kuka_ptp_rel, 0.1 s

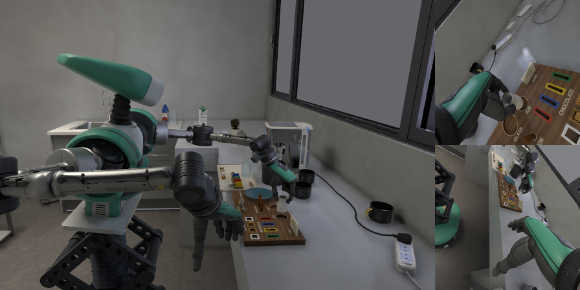R joints 70 116 -57 113 136 -74 -63, 330 -423 1041, 0 0 -100, 51 86 0, 96, tips 15 -12 123, 21 106 124, 4 106 125, -13 107 122, -28 104 102. L joints 88 25 -79 82 64 -63 28, 613 1 943, 0 1 -100, -86 51 1, 14, tips 15 -25 124, 15 -64 125, 7 -45 63, -10 -42 56, -22 -42 51. Torso joints 236. Base. Camera 306 -933 1395, 6 97 -25, 100 -6 1

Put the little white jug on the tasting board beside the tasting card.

R: PTP_REL {A1 -0.03, A2 -0.07, A3 0.05, A4 -0.06, A5 -0.02, A6 -0.03, A7 0.04}
L: PTP_REL {A1 -0.38, A2 0.09, A3 -0.12, A4 0.04, A5 -0.30, A6 0.33, A7 0.06}
L: GRIP(0.0)
